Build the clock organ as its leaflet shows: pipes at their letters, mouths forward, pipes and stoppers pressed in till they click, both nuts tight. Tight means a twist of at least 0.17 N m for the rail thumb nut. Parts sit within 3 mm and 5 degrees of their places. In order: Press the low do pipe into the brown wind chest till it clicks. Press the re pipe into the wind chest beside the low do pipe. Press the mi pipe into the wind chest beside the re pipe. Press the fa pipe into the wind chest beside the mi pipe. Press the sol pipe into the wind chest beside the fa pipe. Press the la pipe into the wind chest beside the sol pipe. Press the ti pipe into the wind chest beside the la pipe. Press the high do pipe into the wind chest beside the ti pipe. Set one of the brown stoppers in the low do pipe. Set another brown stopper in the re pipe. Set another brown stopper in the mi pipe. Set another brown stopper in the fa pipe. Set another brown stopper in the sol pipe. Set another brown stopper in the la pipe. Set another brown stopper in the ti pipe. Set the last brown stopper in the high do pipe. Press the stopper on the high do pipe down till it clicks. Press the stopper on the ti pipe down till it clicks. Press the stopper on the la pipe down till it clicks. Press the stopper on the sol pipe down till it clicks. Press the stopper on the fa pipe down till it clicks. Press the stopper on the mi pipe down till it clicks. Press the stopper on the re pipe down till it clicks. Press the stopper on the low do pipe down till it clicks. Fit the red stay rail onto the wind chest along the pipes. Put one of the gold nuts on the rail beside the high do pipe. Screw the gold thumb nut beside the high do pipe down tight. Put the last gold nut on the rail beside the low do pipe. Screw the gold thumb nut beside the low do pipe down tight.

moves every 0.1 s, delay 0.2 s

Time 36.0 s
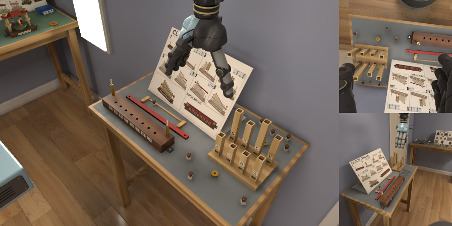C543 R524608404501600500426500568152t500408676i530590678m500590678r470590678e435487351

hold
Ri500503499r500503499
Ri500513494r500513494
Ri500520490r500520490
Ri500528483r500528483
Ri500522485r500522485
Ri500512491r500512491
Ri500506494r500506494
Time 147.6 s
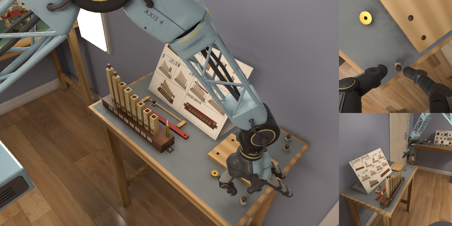C543 R559681358506600501600494503030t500472676i530625657m500525678r470624657e480525352

R499500500
hold
R500501500t500503499m500499500
R500506501t500506499m500496500
R499511502t500506500
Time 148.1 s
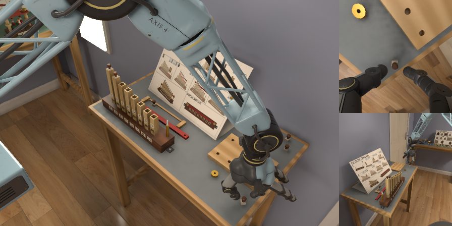C543 R560682357507600500600493503029t500473676i530625657m500525678r470625657e480525352

R499513502m500496500
R500510501t500504500m500496500
R500505500t500505500m500496500
Rt500505500m500496500
Rt500505500m500496500
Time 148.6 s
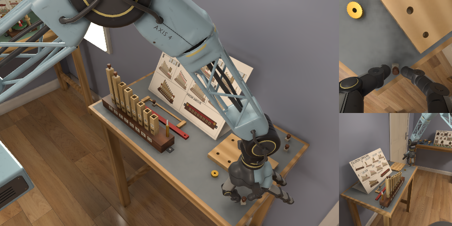C543 R559687358507600500600493503016t500480676i530625657m500519678r470625657e482529352

Rt500504500m500496500
Rt500501500m500499500
R500498500t500501499i500497503m500497499r500497503
R500491500i500495505r500494505
R498481501t500503499i500494505m500496499
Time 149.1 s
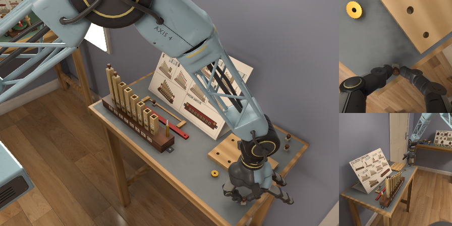C543 R559687358507600500600493503011t500483676i530624657m500517678r470624657e482528352

R491473508500499500500r500497502
R483469517500497500500i500498501r500497502
R474471527500494500500i500497502r500497502
R467474532500493500500
R463476535500492501500
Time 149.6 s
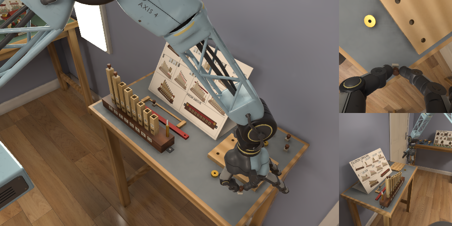C543 R553674364507600501599493508011t500483676i530618662m500517678r470617663e473518355

R463476536500491501500
R463476536500490501500
R463476536500490501500
R463476535500489501500
R463476535500489501500
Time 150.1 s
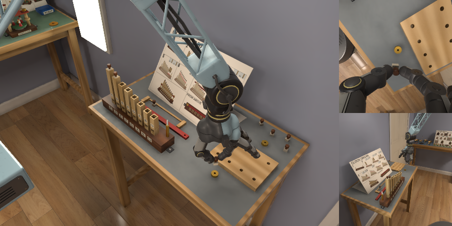C543 R534662383507600502597493524011t500483676i530616664m500517678r470616664e458504362

R463476535500489501500
R463476536500488501500
R464476536500488501500
R464476536500488500500
R464476535500489500500
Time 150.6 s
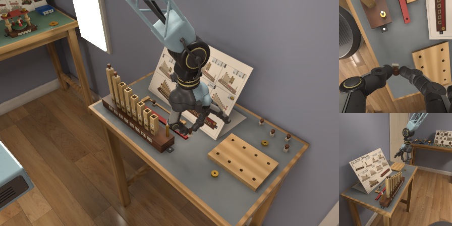C543 R515649401506600503590493544010t500483676i530616664m500517678r470616664e442494366

R463477535500489501500
R463477535500489501500
R463478536500489501500
R462481537500490501500
R462486538500490501500
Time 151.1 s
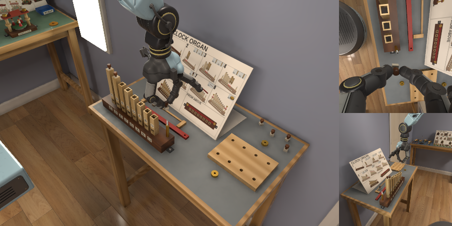C543 R495637420506600504579493561010t500483676i530616664m500517678r470616664e427486367

R461493538500491501500
R460499539500491500500e491499508
R460506538500492500500e496501512
R461512537501493501500e498504518
R463515536501496501500e498506522
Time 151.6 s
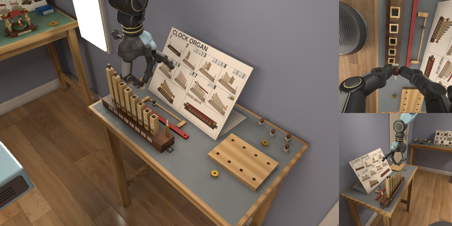C543 R475634440505600504568493573010t500483676i530616664m500517678r470616664e420485372

R466516532
R473513526
R481510519
R489505510
hold
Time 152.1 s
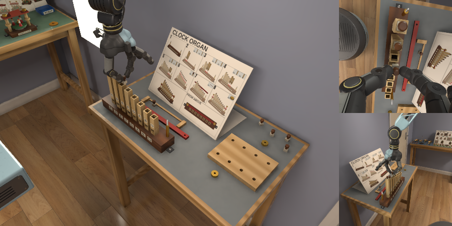C543 R459641455505600505565493575010t500483676i530616664m500517678r470616664e419488383

hold
hold
R500502499502501498500
R499503497503502496500
R499503497503502496500
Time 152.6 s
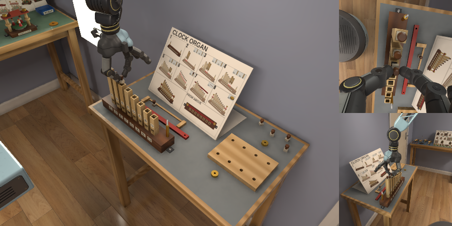C543 R458642456505600506566492575010t500483676i530616664m500517678r470616664e418488383

R500503499
R500505500
R500506500
R500507500
R500507500
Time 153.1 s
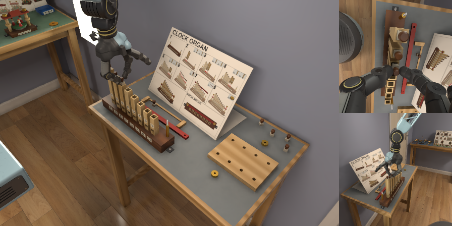C543 R458644455509599509567488573010t500483676i530616664m500517678r470616664e417488384

hold
R500501500
hold
hold
Rt500501500m500498499
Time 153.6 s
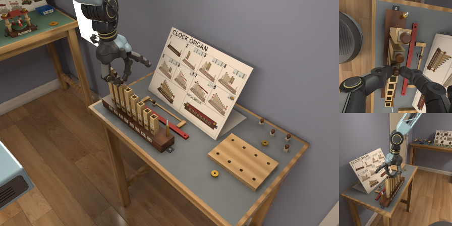C543 R458646455509599509567488573010t500483676i530616664m500517678r470616664e418488385

Rt500499500m500500501
Rm500501500
Rt500499500m500501500
Rt500499500
Rt500498500m500502500
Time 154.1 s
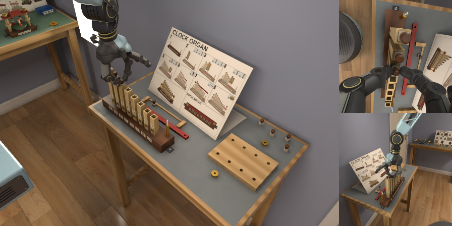C543 R458646455509599509567488573013t500482676i530616664m500518679r470616664e418488385

Rt500495500i500501500m500505500r500501500
Rt500491500i500504497m500508500r500504497
Ri500506495r500506495
Ri500505495r500506495
Rm500501500r500505496
Ri500507494
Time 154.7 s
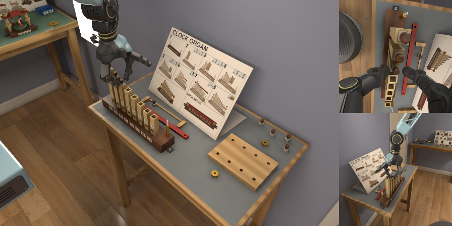C543 R458646455509599509567488573028t500474676i530617663m500525679r470620660e418488385

Rr500501499
Ri500503497
R500493500500501500500i500503497
R500481500500503500500i500503497
R505471504500510500500i500503497
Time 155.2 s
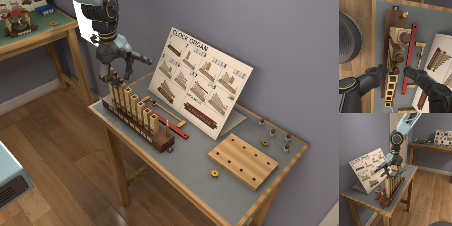C543 R458646455509599509567488573030t500473676i530621660m500526679r470624657e417488384

R514468509499519501500i500503497
R524479517499527501500i500503497
R531498521499531501500i500503497
R532515522499533501500
R529524520500533501500i500503497
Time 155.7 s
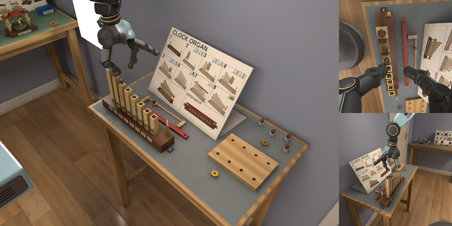C543 R465634460510599505586489550030t500473676i530619662m500526679r470624657e415488386

R524528517500532500500i500503497
R521530514500532500500i500503497
R517534512500532500500
R515537510500532500500e511526532
R512540508501532500500
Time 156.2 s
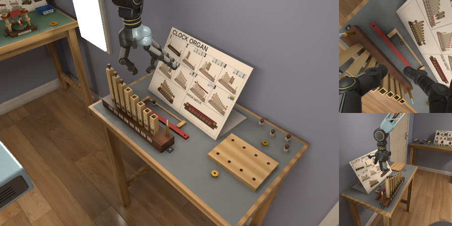C543 R478647469508600499599492493030t500473676i530616664m500526679r470624657e421501405

R511544506501533500500i500506495
R509547505501529500500
R508547506501524500500
R507542504501516499500i500505496
R506533503i500505496
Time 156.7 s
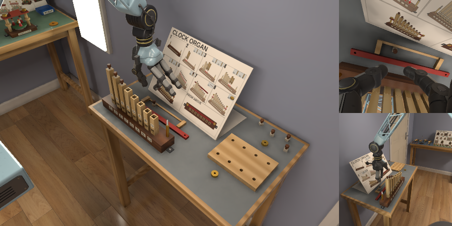C543 R484669473505600495581493441030t500473676i530618663m500526679r470624657e427517422

R503521502i500505496
R502509501i500504496
hold
R500499500500500500500
hold
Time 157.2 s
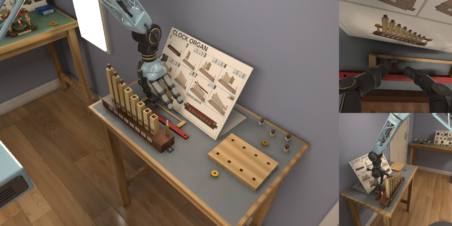C543 R486682474505600495574493433030t500473676i530623658m500526679r470624657e430524427

hold
R500506500t500504500m500495500
R500511501t500506500m500493500
R500514501
R500511501t500506500m500493499
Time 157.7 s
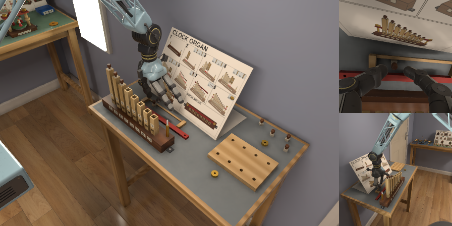C543 R486683474505600495574493433026t500474676i530624657m500524679r470624657e430526428

R500506500t500506500m500493499
Rt500506500m500494500
Rt500501500m500499500
Rt500501499i500497503m500497498r500497502
Ri500495505r500495505
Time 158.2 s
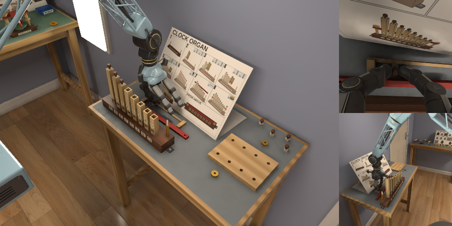C543 R486687475505600495574493433011t500482676i530624657m500516679r470624657e431528429

R500498500t500504499i500494505m500495499r500494505
R500491500r500495504
R500481499500497500500i500499501r500496503
R499470498500489500500i500498502
R496462495500481500500
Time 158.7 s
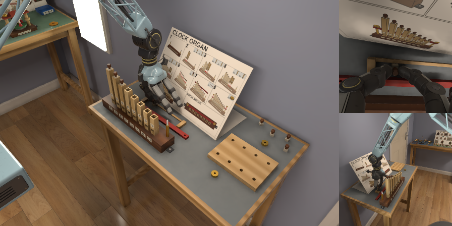C543 R486685475505600495574493434010t500482676i530618662m500515679r470618663e430525427

R494457493500474501500i500500499m500495498r500499501
R492457491500470501500
R492459490500468501500
R491462489500468500500
R489465487500469500500
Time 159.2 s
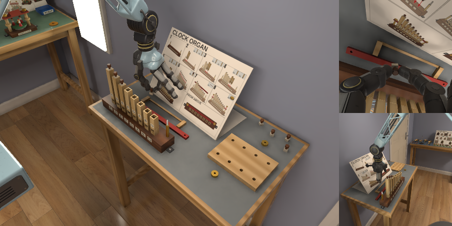C543 R484664471507600498595493469010t500482676i530615665m500515679r470616664e428509412

R488467485499469501500
R486468483499469501500
R484469481500469501500
R480470477500469501500
R477473473500469501500
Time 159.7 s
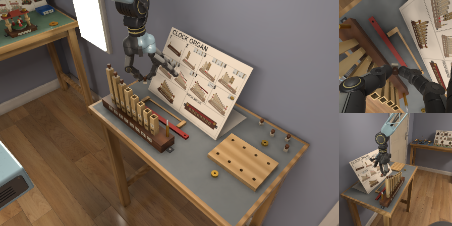C543 R477647464507600502596492526010t500482676i530614666m500515679r470616664e425495394

R475484470500473501500
R475496471500480501500
R483510481499489501500e500496488
R492518491
R499515498
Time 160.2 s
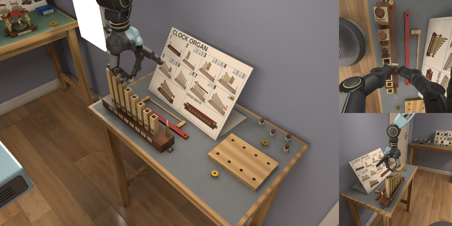C543 R465638450506600505574492566010t500482676i530614666m500515679r470616664e419487379

R500506500
hold
hold
R500502500501497499500
R499503500501494498500
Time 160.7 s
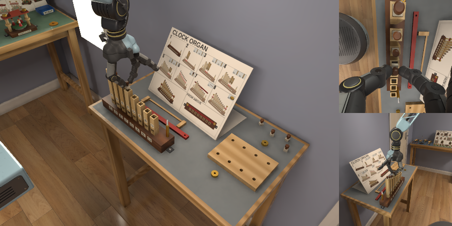C543 R464643449505600505574493567010t500482676i530614666m500515679r470616664e421488380

R499503499501495498500
R500503500
R500505500
R500506500
R500507500
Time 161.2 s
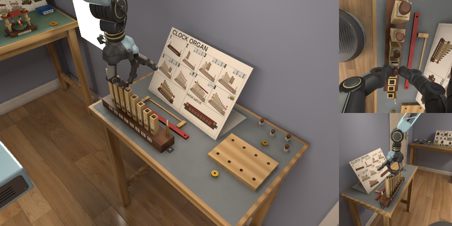C543 R464645449507600506569491571010t500482676i530614666m500515679r470616664e422488381

R500506500
R500504499
hold
hold
R500500500
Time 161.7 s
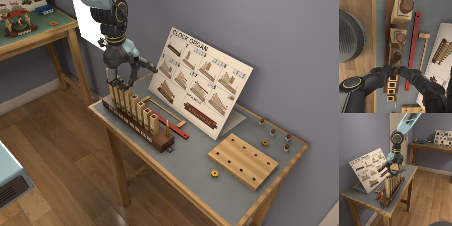C543 R464647449507600506569491571010t500482676i530614666m500515679r470616664e423489382

Rt500502499i500504497m500496498
Rt500501500i500502499m500499500
Rt500499500i500501500m500501500
Ri500499501
Rt500499500m500501500
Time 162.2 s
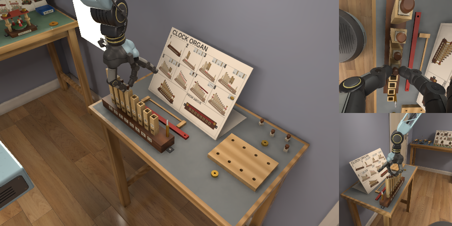C543 R464647449507600506569491571011t500482676i530616665m500516679r470616664e423489382

Rt500498500m500501500
Rt500497500m500503500
Rt500494500i500504497m500506500r500503498
Rt500492499i500507494m500508499r500506495
Ri500508493r500506495
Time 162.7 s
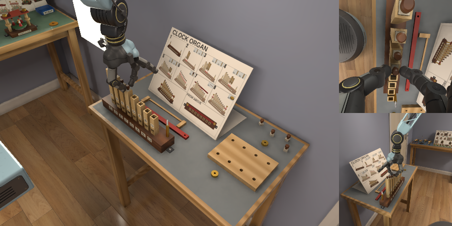C543 R464647449507600506569491571016t500479677i530614666m500518679r470616664e423489382

Rr500504496
Rr500505496
hold
hold
R500497500i500508493r500504496
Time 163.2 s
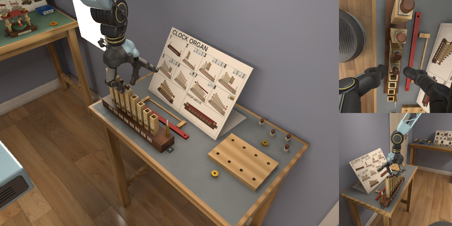C543 R464647449507600506569491571030t500472676i530618663m500526678r470621660e423489382

R501487500
R504476499i500505496
R519474495500503500500i500502498r500505496
R535478490501508501500
R548484488502513502500r500503497
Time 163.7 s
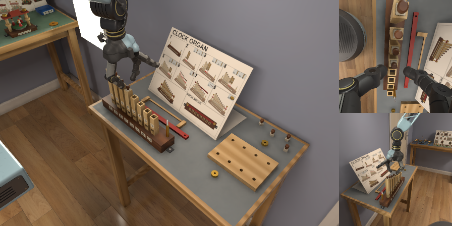C543 R467640448507600506570490570031t500472676i530624657m500526678r470622660e420487378

R552486486502515503500
R552489486502517503500
R551493486503518502500
R548497487503518501500
R547499487503518501500
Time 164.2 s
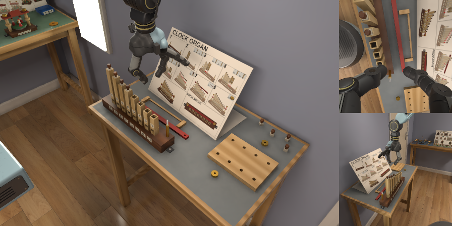C543 R493633441504600508587492548031t500472676i530625657m500526678r470625657e429489373

R545503488503518501500
R544505488504518501500
R542507488504518501500
R542508488504518500500
R542511488504518500500
